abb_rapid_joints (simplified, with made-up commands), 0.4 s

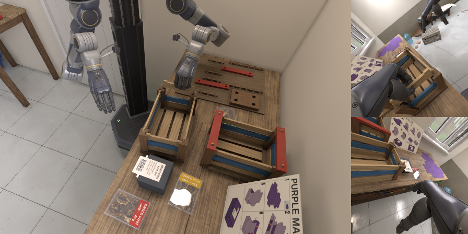R joints 82 28 -76 139 27 -104 18, 357 -235 193, 0 0 -100, 100 0 0, 96, tips 15 -12 123, 21 106 124, 4 106 125, -13 107 122, -28 104 102. L joints 62 55 -83 123 64 -72 5, 388 87 192, -2 -11 -99, -64 76 -8, 3, tips 15 -39 124, 21 -58 125, 4 -55 125, -13 -53 122, -28 -55 109. Torso joints 575. Base. Camera 986 -271 826, -53 32 -78, 44 90 6
T_ROB_R: MoveAbsJ [82.3,27.9,-76.1,139.4,26.7,-103.7,18.1], v10, fine, tool0;
T_ROB_R: g_MoveTo 96.0;
T_ROB_R: Set_thumb [14.9,-12.0,123.1];
T_ROB_R: Set_index [21.1,105.6,124.2];
T_ROB_R: Set_middle [3.9,106.3,125.3];
T_ROB_R: Set_ring [-12.5,106.7,121.6];
T_ROB_R: Set_little [-28.2,104.4,102.2];
T_ROB_L: MoveAbsJ [61.6,55.3,-83.0,122.8,64.2,-71.6,5.0], v10, fine, tool0;
T_ROB_L: g_MoveTo 3.1;
T_ROB_L: Set_thumb [14.9,-38.5,124.1];
T_ROB_L: Set_index [20.9,-58.0,124.9];
T_ROB_L: Set_middle [4.0,-55.3,124.6];
T_ROB_L: Set_ring [-13.0,-52.5,121.6];
T_ROB_L: Set_little [-27.7,-55.1,109.2];
Set_torso [575.1];
Set_base [0.0,0.0,0.0];

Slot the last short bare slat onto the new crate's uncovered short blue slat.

T_ROB_L: MoveAbsJ [62.7,53.9,-85.3,122.7,61.9,-70.6,4.0], v30, fine, tool0;
T_ROB_L: g_MoveTo 0.0;
T_ROB_L: Set_thumb [14.1,-52.8,118.9];
T_ROB_L: Set_index [20.4,-49.3,121.6];
T_ROB_L: Set_middle [4.3,-51.2,122.9];
T_ROB_L: Set_ring [-12.4,-51.3,121.3];
T_ROB_L: Set_little [-27.5,-55.0,109.2];
Set_base [0.0,0.2,0.0];
